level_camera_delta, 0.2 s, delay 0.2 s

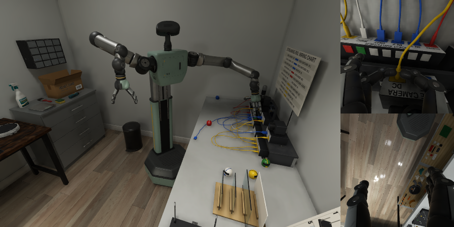R -309 418 986, 0 100 0, 99 0 11, 126, tips 0 -75 145, 23 74 147, 0 74 147, -23 74 147. L 765 665 1314, 23 96 -13, 31 6 95, 4, tips 0 13 128, 23 -79 145, 0 -8 131, -23 -78 145. Base. Camera 764, -1 46 89, 100 2 0

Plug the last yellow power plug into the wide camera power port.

R501500500500500500500i500500500m500500500r500500500 L504499498499500499496t500479483i500500500m500533469r500500500
